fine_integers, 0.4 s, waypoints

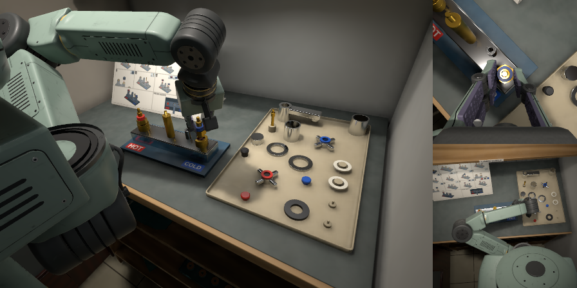R 534 62 101, 27 38 -88, 81 -58 0, 25. Base. Camera 190 -288 403, 61 53 -59, 61 -79 -9
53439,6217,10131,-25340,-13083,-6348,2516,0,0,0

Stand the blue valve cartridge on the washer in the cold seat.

53415,6241,9326,-25357,-13069,-6341,1736,1,1,0
